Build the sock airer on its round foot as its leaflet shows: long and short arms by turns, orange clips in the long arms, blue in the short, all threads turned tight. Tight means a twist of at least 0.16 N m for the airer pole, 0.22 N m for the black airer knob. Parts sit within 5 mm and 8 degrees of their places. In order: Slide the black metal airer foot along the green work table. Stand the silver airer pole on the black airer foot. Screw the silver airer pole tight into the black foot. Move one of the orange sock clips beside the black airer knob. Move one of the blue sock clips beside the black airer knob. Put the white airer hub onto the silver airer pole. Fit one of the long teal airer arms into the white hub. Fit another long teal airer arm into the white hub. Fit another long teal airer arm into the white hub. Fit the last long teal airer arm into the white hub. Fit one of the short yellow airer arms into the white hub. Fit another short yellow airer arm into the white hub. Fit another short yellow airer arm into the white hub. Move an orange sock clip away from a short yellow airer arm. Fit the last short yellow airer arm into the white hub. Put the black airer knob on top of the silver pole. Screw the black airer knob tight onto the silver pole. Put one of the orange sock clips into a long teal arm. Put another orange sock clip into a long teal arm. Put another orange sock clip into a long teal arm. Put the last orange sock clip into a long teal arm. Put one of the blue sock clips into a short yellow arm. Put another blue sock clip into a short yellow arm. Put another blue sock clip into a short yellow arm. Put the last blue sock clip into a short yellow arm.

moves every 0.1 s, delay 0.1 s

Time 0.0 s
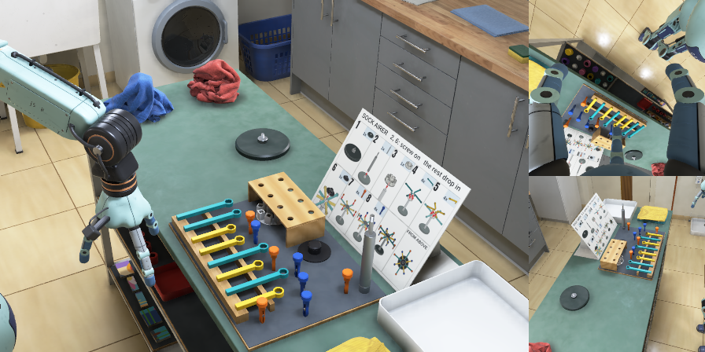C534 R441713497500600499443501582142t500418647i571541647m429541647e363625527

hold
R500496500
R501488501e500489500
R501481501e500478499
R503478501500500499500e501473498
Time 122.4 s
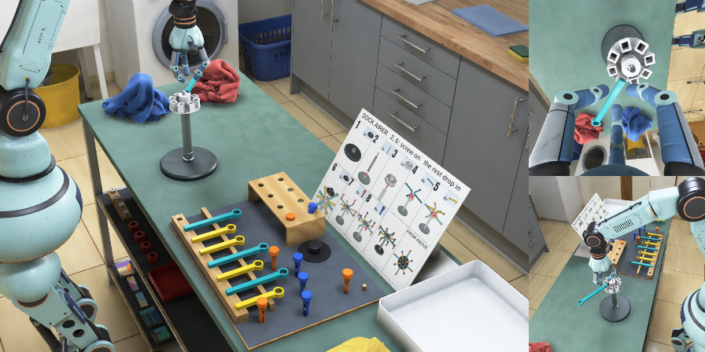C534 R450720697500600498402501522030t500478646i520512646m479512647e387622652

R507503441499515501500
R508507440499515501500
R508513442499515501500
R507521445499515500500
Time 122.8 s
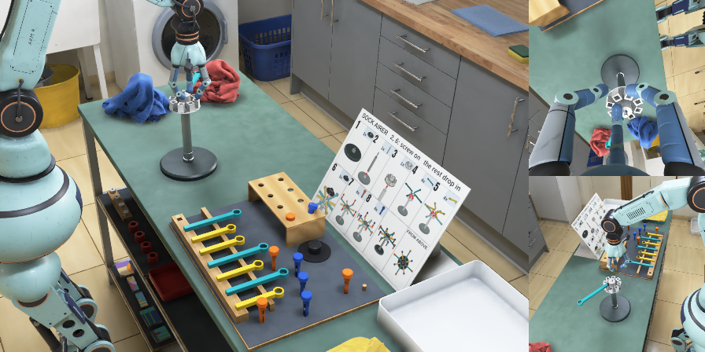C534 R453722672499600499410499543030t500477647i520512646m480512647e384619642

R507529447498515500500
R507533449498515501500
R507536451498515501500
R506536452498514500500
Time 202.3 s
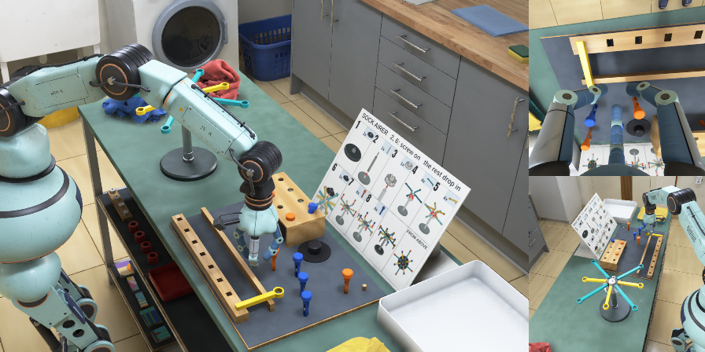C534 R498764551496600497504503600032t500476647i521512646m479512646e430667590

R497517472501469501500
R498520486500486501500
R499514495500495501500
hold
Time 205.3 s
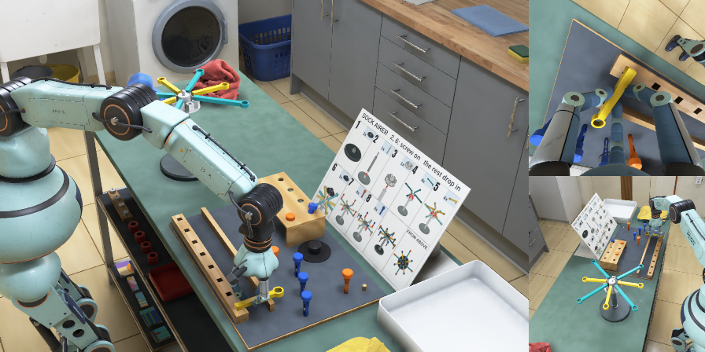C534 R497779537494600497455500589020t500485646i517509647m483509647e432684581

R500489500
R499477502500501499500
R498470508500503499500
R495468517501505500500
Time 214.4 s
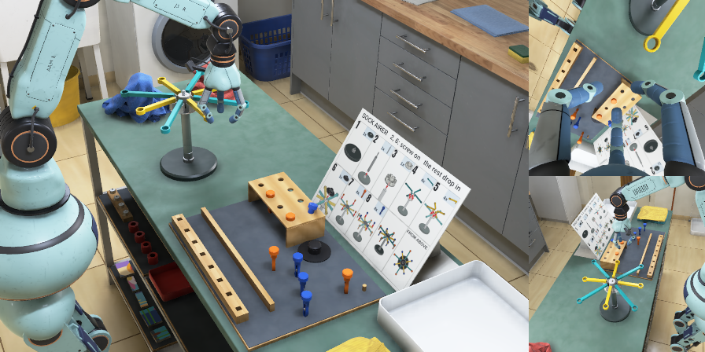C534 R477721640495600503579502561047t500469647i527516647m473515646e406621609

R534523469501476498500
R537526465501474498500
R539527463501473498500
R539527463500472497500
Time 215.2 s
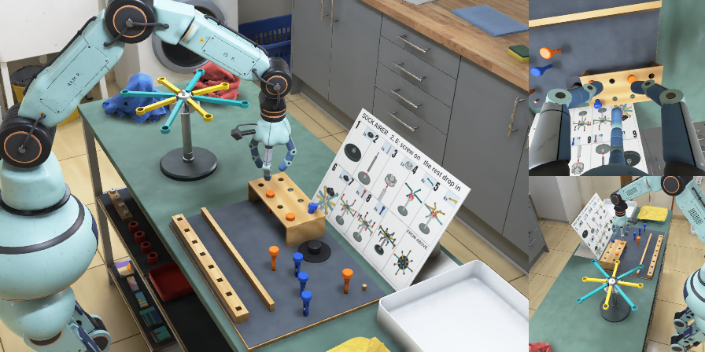C534 R508743610496600502513498599047t500469647i527516647m473515646e433637602

R540527463500472498500
R540527463500472497500
R538528464500473497500
R531532471499478498500
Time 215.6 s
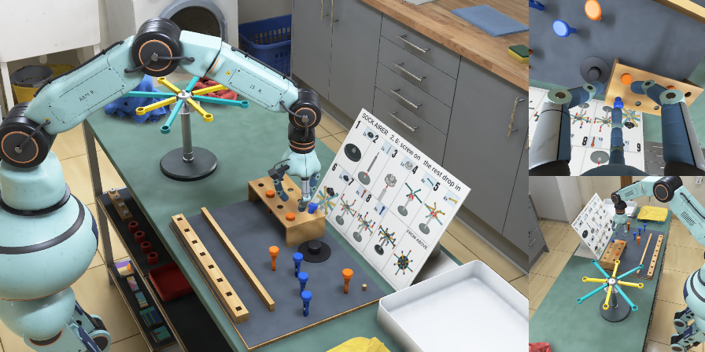C534 R526755594497600501471498596047t500469647i527516647m473515646e447653595

R522536480499484498500
R512534490499492497500
R504528497
R500516500
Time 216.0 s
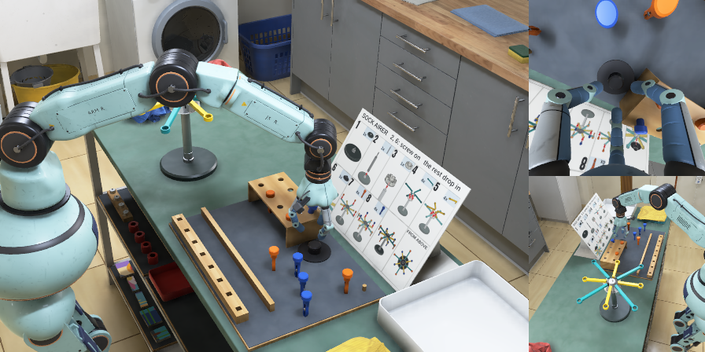C534 R534769587499600500453500588047t500469647i527516647m473515646e455669591

hold
hold
R500500501
hold
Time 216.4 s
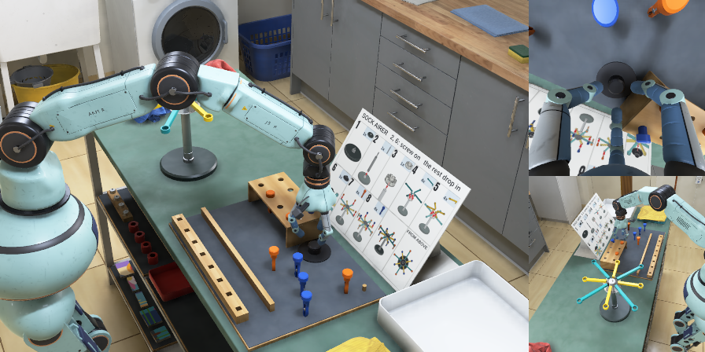C534 R534772587500600500453500588047t500469647i527516647m473515646e456670591

hold
hold
R501510501
R502520502500499500500
R502520501
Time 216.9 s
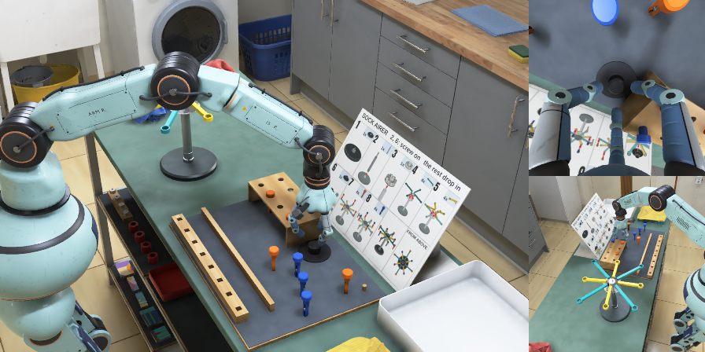C534 R534774587500600500453500588047t500469647i527516647m473515646e456671591

R501515500
R500511500
R500509500
R500506500
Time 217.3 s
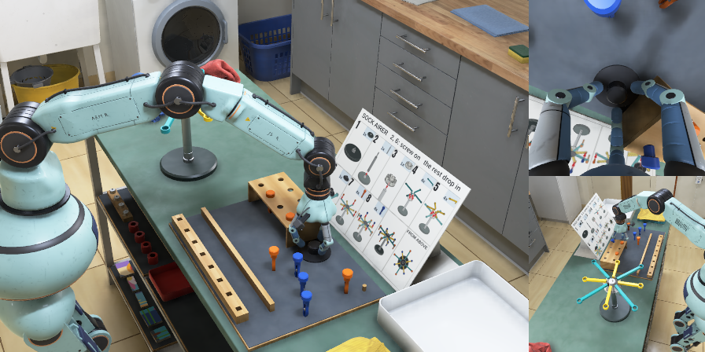C534 R534781587500600500452500588047t500469647i527516647m473515646e458676591

hold
hold
hold
Rt500506500i495497500m504498500
R501500500500501500500
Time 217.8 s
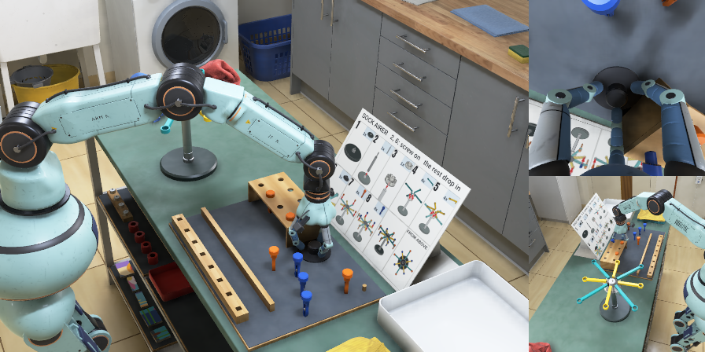C534 R534782587500600500452500588047t500469647i527516647m473515646e458677591

Rt500506500i495497500m504498500
R500500500500500500500t500506500i495497500m504498500
Rt500506500i495497500m504498500
Rt500506500i495497500m504498500
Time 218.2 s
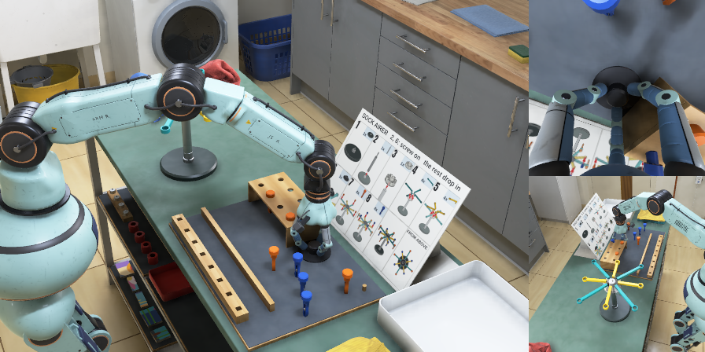C534 R534782587500600500453500588035t500476647i522513647m477513646e458677591

Rt500500499i499499499m504498500
Rt500513494i484491492m514492493
Rt500524487i470483480m528484482
Rt500527486i468481478m530483479
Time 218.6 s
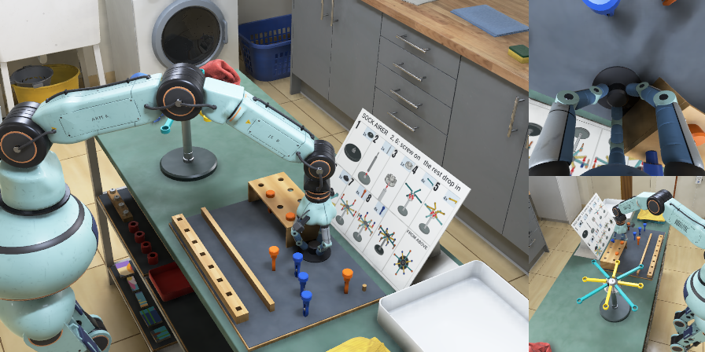C534 R534782587500600500453500588030t500478647i520512647m480512647e458677591

Rt500523488i471483481m526484483
hold
R500498500i471484481
R501489498
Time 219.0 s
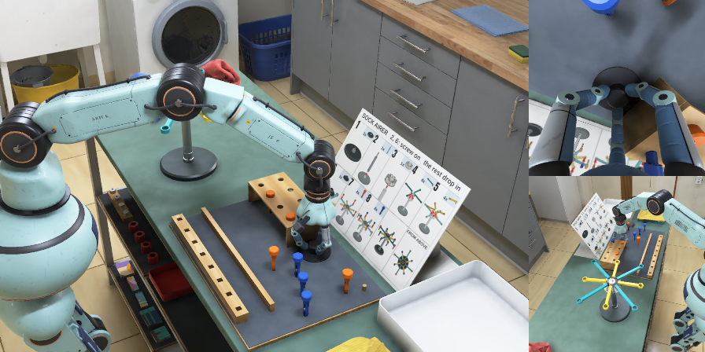C534 R534782587500600500453500588027t500480646i519511646m482512646e458677591

R502478495
R501467496
R500459500500498500500
R496454505500492500500
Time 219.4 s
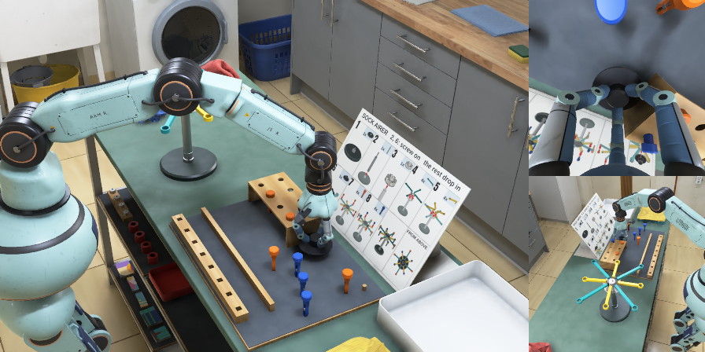C534 R535773586500600500453500588027t500480646i519511646m482512646e457672590

R491452511500485500500
R480460524500481501500t500524487i469483479m527482481
R469469536500481501500
R464475542500482500500
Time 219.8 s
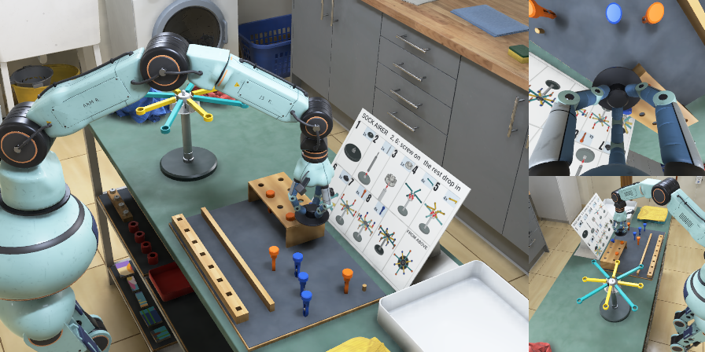C534 R530754592500600500437500577027t500480646i519511646m482512646e450658593

R462476544500481500500t500527485i467481476m530481478
R463478543500480501500t500529482i464479472m533479474
R463477544500480501500t500531481i463478470m535478472
R463478544500481501500
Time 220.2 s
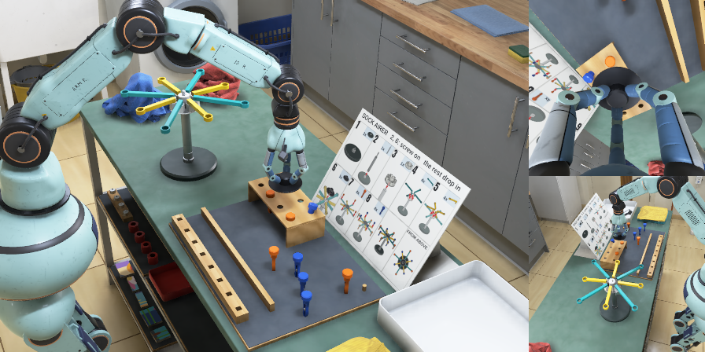C534 R514743610501600500417501556026t500480646i519511646m481511645e437641602

R463478544500480501500
R463478544500480501500
R463477544500481501500
R463478543501481501500
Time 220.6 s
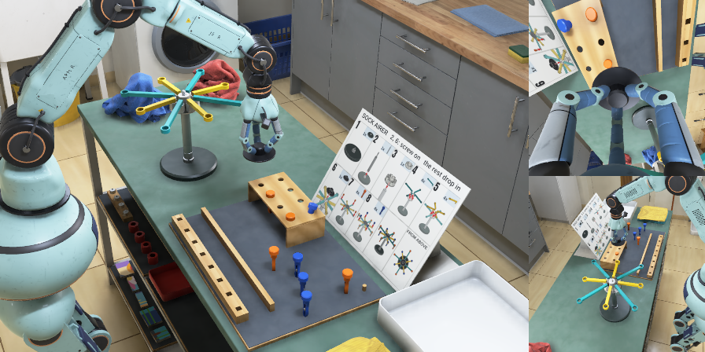C534 R498734629501600499404501528026t500480646i519511646m482511645e423630609

R463479544501481501500
R463481545500480501500
R462483545500480501500
R462487546501480501500
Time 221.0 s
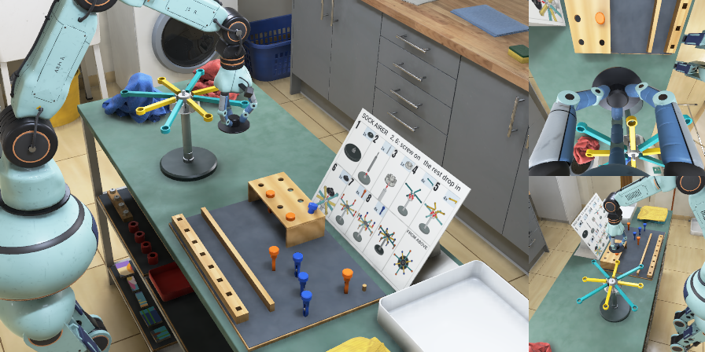C534 R481724648501600499400501499026t500480646i519511646m482511645e411624614

R461491546501480501500
R461493546500481501500
R460494547500481501500
R461496547501481501500
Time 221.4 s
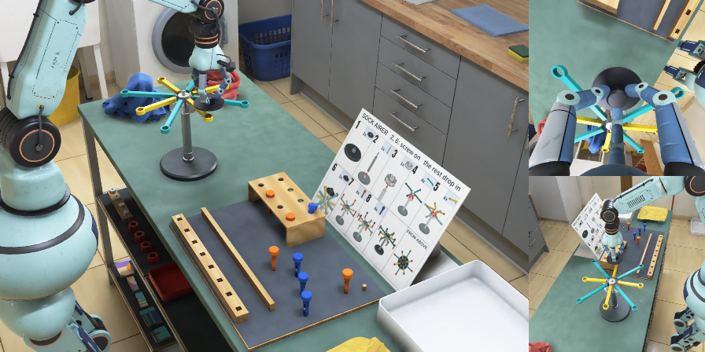C534 R464720668501600499405500469026t500480646i519511646m482511645e403621618

R463498544501481501500
R471501535501485501500
R480503524501490501500
R491502512
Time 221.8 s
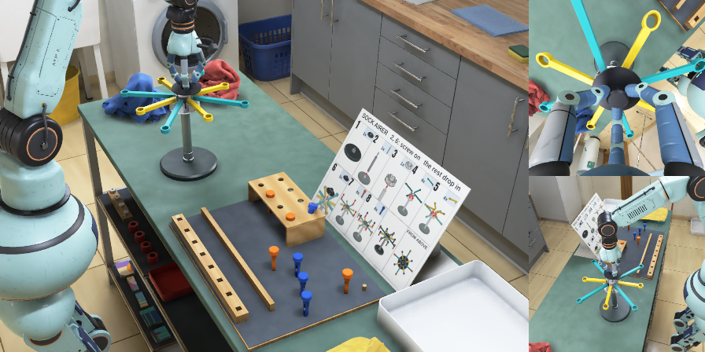C534 R448719687500600499416500445026t500480646i519511646m482511645e399622624

R498500504500499500500t500525486i467481477m529481479
Rt500522489i471484482m525483484
hold
R500500499501500500500m525483483
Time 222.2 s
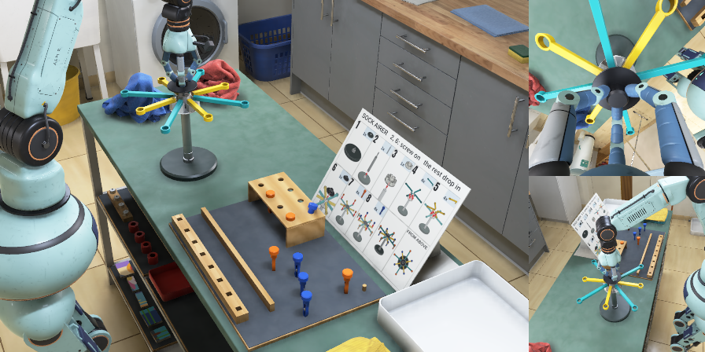C534 R446719690500600499419500442027t500480646i519511646m481511646e398623626

hold
R500500500
hold
hold
hold
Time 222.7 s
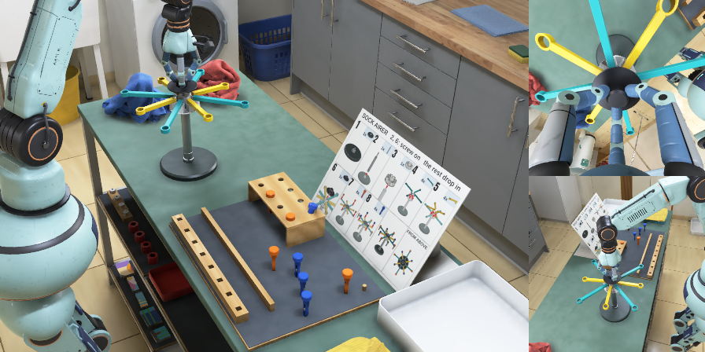C534 R446719690500600500419500442027t500480646i519511646m481511646e398622626

R501504500
R502507501
R502506501
R501504501
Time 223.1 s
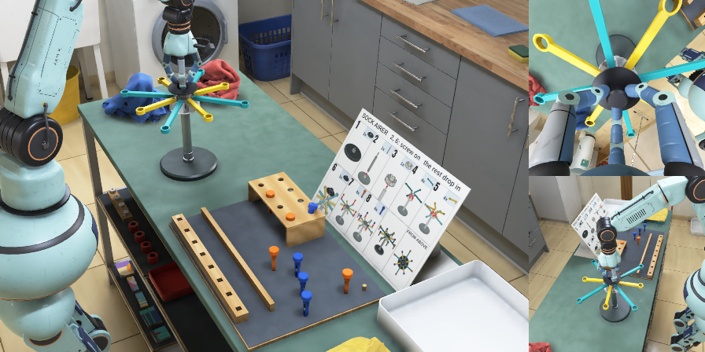C534 R447721690500600500419500442027t500480646i519511646m481511646e399623626

hold
hold
hold
R500502500
R500504500i472483481
